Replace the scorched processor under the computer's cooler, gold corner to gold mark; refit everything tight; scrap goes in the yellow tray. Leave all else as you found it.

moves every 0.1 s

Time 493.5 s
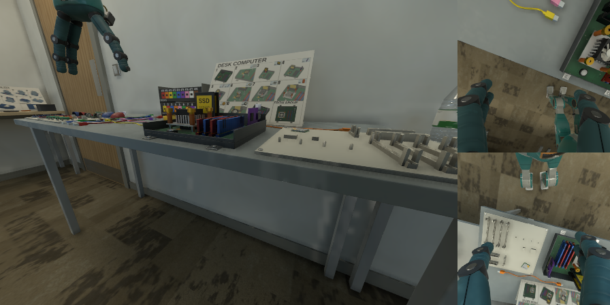C517 R525459293500600499401500516126t500425646i512574647m488574647e595418275 L426479345500600500599500484126t500575645i512426647m488426647e384435285 E509518

hold
R500498500e500502503 L500498500
R500493499e499504508 L500492500e499501502
R500486499e498502510 L500485500e498499503
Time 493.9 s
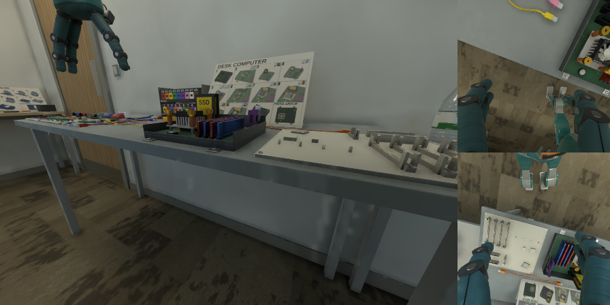C517 R525458293500600499401500516126t500425646i512574647m488574647e595421276 L426479345500600500599500484126t500575645i512426647m488426647e384437285 E509518

R500480500501500500500e496497510 L499480500501500500500e499493502
R500475500e495492508 L500474499e500488502
R500472499e494488505 L500471499e502485503
R500476499e495486503 L500475500e502484502
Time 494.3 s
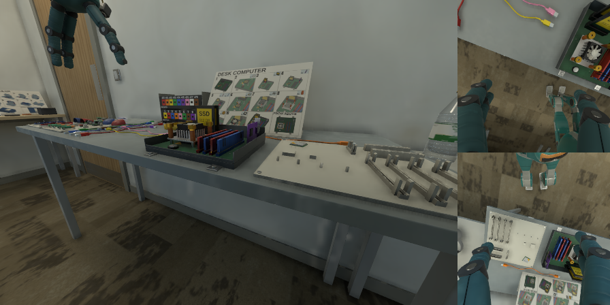C517 R525456292500600500401500515126t500425646i512574647m488574647e593425279 L426476344501600501599500484126t500575645i512426647m488426647e384440285 E509518

R500478500e497485501 L500478500e502483501
R500477500e497483500 L500477500e501481499
R500478499501500500500e497482499 L500477499501500500500e501480499
R500477499e497481497 L500476499e501479498
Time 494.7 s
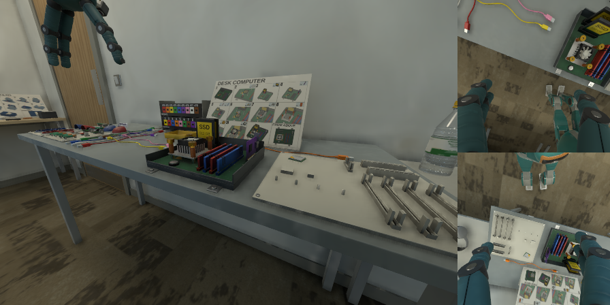C517 R525456290500600501401500516126t500425646i512574647m488574647e592428277 L425476343501600502599500484126t500575645i512426647m488426647e384442283 E509518

R500479499e497481497 L500479500e502479498
R500478499e496481496 L500477500e503479499
R500477500e497480494 L500477500e503478497
R500481500e497482494 L500481500e503481497
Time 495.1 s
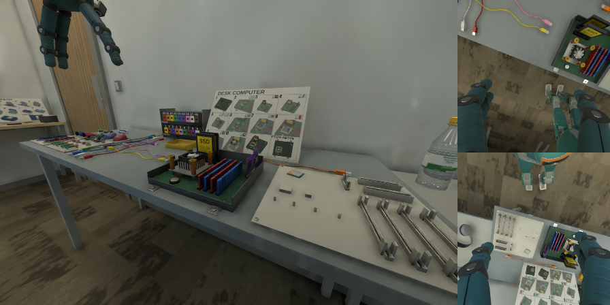C517 R524458288500600501401500516126t500425646i512574647m488574647e590432274 L425478341501600502599500484126t500575645i512426647m488426647e385445281 E509518

R500484500e497486494 L500484500e503484498
R500484501e496487494 L500484500e505485498
R500487502499500500500e497488492 L500489501e506484497
R500495503e497495494 L500498502499500501500e506491499
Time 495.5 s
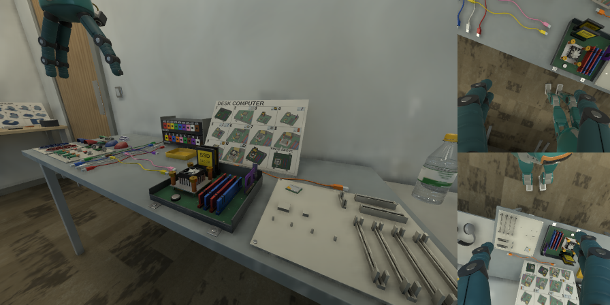C517 R524462287500600501401500515126t500425646i512574647m488574647e589437270 L425482340501600502599499484126t500575645i512426647m488426647e387449279 E509518

R501503503498500500500e498504500 L500505502498500501500e505501503
Re499507503
R500500501 L500500501
hold
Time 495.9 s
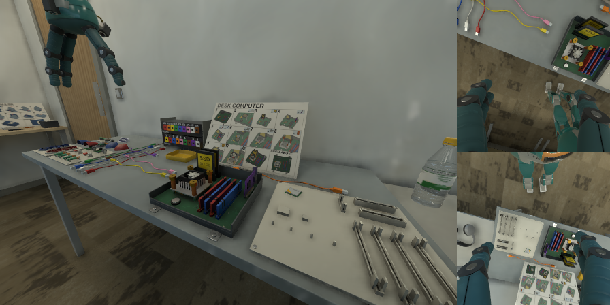C517 R524466288500600498401500515126t500425646i512574647m488574647e588441270 L425487340500600500599500484126t500575645i512426647m488426647e388452279 E509518

hold
hold
B501502499
B502506497
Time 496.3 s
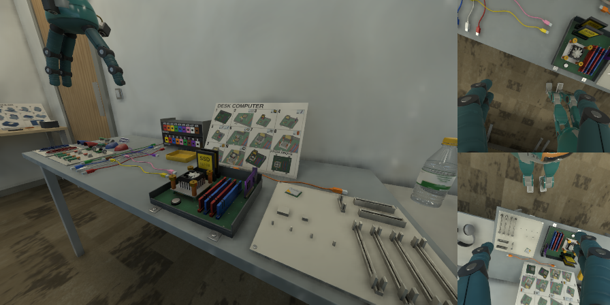C517 R524466288500600499401500515126t500425646i512574647m488574647e588441270 L425487340500600500599500484126t500575645i512426647m488426647e388452279 E509518

B503511494
B504514492
B506518491
B507521489
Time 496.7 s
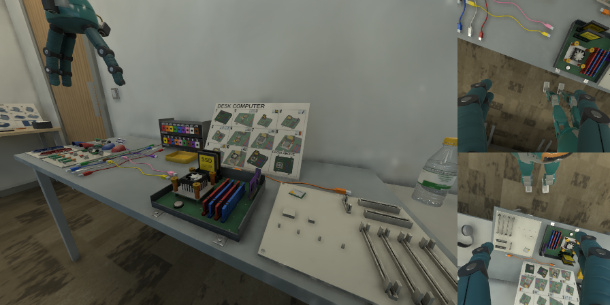C517 R524466288500600499401500515126t500425646i512574647m488574647e589441270 L425487340500600500599500484126t500575645i512426647m488426647e389452278 E509518

B508524487
B509527485
B510529484
B510532483
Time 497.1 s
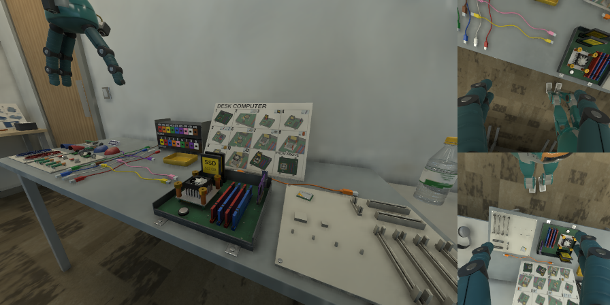C517 R524466288500600499401500515126t500425646i512574647m488574647e589441270 L425487340500600500599500484126t500575645i512426647m488426647e389452278 E509518

B511534482
B512536481
B513537480
B513538479
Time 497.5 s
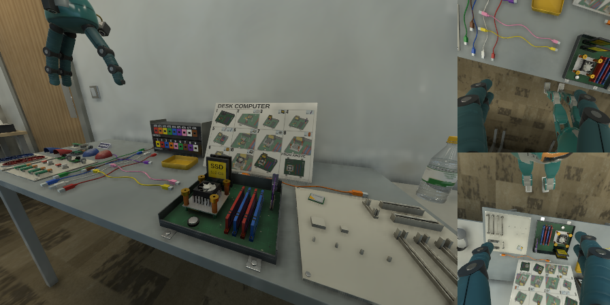C517 R524466288500600499401500515126t500425646i512574647m488574647e590441269 L425487340500600500599500484126t500575645i512426647m488426647e389452277 E509518

B513539479
B512538479
B512538479
B513538479
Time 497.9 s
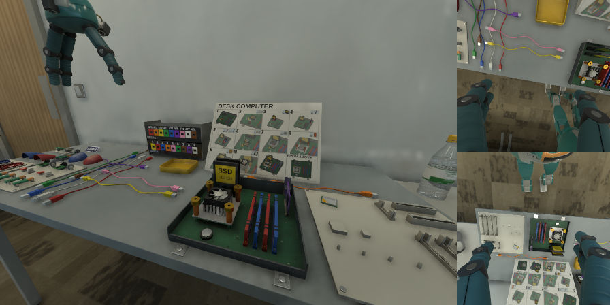C517 R524466288500600499401500515126t500425646i512574647m488574647e588441270 L425487340500600500599500484126t500575645i512426647m488426647e388452279 E509518

B513537480
B512535481
B511534482
B510532483
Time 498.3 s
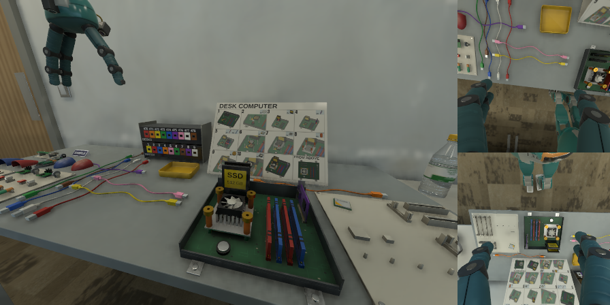C517 R524466288500600499401500515126t500425646i512574647m488574647e589441270 L425487340500600500599500484126t500575645i512426647m488426647e389452278 E509518

B509529484
B509526486
B508524487
B507521489
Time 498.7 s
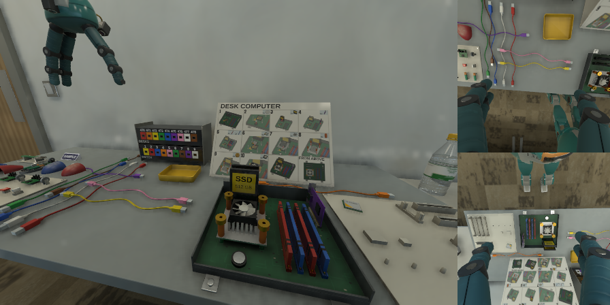C517 R524466288500600499401500515126t500425646i512574647m488574647e589441269 L425487340500600500599500484126t500575645i512426647m488426647e389451278 E509518

B505517491
B504513493
B503510494
B502506496
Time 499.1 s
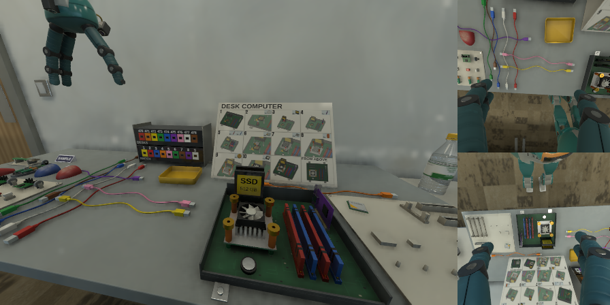C517 R524466288500600499401500515126t500425646i512574647m488574647e588441270 L425487340500600500599500484126t500575645i512426647m488426647e388452279 E509518

hold
hold
hold
hold
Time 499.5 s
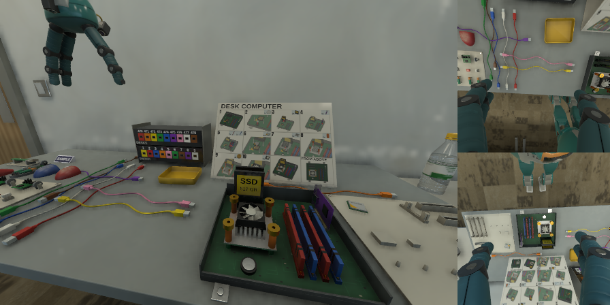C517 R524466288500600499401500515126t500425646i512574647m488574647e588441270 L425486340500600500599500484126t500575645i512426647m488426647e388452279 E509518

hold
hold
E490509
E468529
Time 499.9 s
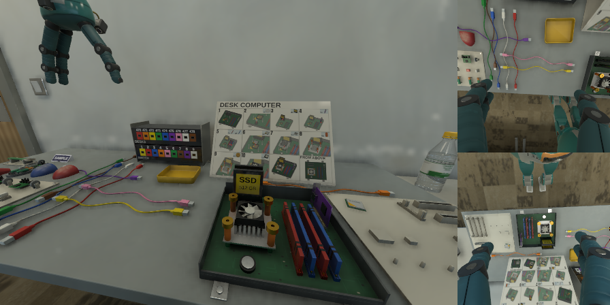C518 R523466288500600499401500513126t500425646i512574647m488574647e587441271 L423486339500600500599500486126t500575645i512426647m488426647e387451277 E508519

E444551
E434560
E445549
hold
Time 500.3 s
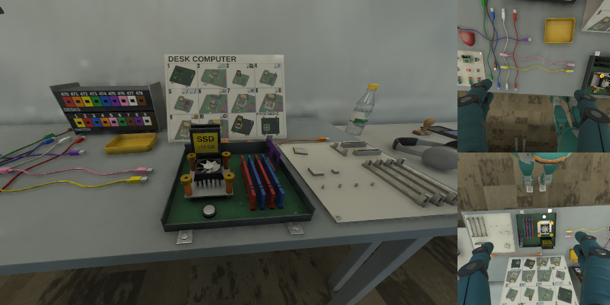C531 R507460293500600499401500489126t500425646i512574647m488574647e574435292 L398481317500600500599500511126t500575645i512426647m488426647e378446249 E494531

hold
hold
hold
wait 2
R500501500t500501500i500499500m500499500
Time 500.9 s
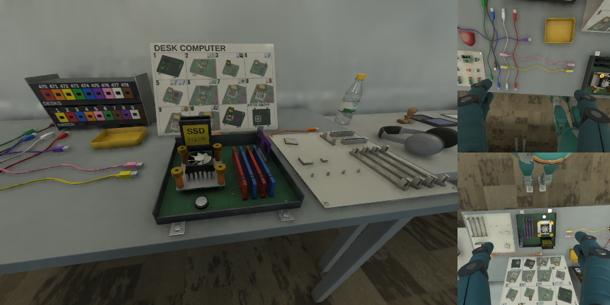C533 R505460293500600499401500486126t500425646i512574647m488574647e572435294 L395480314500600500599500514126t500575645i512426647m488426647e377445245 E492533

R497507502501500500500t500509500i500491500m500491500e502498499
R494515505t500512500i500488500m500488500e503495498
R490524509t500511499i500489499m500489499e502495498
R486532511t500508499i500490499m500490499e500497499
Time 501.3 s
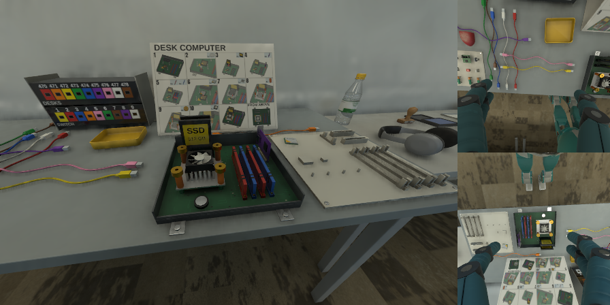C533 R502467296500600499401500486105t500438645i512560647m488560647e572433294 L395480314500600500599500514126t500575645i512426647m488426647e377445245 E492533

R484537513t500506500i500489500m500489500e496501501
R484538513t500506500i500488500m500488500e492510505
R484538514t500506500i500488500m500488500
R484539514t500507500i500488500m500488500
